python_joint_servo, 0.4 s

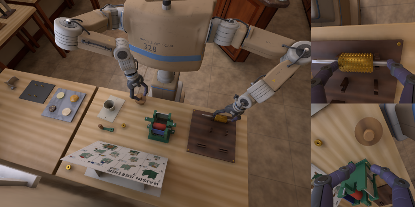R joints 114 12 -110 132 -57 -6 63, 287 -76 144, 15 21 -97, -82 57 0, 28, tips 0 -23 146, 0 22 146. L joints 102 78 -123 121 -64 -3 41, 261 407 45, 0 -14 -99, -2 99 -14, 91, tips 0 53 146, 0 -54 147. Torso joints 576. Base. Camera 706 153 913, -45 -16 -88, -26 97 -4
right.servo_j([1.986, 0.206, -1.928, 2.301, -0.992, -0.106, 1.095])
right.gripper.move(0.028)
right.move_thumb(0.000, -0.023, 0.146)
right.move_index(0.000, 0.022, 0.146)
left.servo_j([1.778, 1.355, -2.147, 2.111, -1.125, -0.052, 0.722])
left.gripper.move(0.091)
left.move_thumb(0.000, 0.053, 0.146)
left.move_index(0.000, -0.054, 0.147)
torso.move(0.576)
base.move(0.000, 0.000, 0.000)

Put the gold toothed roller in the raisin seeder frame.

right.servo_j([1.986, 0.208, -1.929, 2.304, -0.992, -0.108, 1.095])
left.servo_j([1.880, 1.363, -2.064, 2.190, -1.268, 0.033, 0.819])
left.gripper.move(0.076)
left.move_thumb(0.000, 0.030, 0.145)
left.move_index(0.000, -0.018, 0.143)
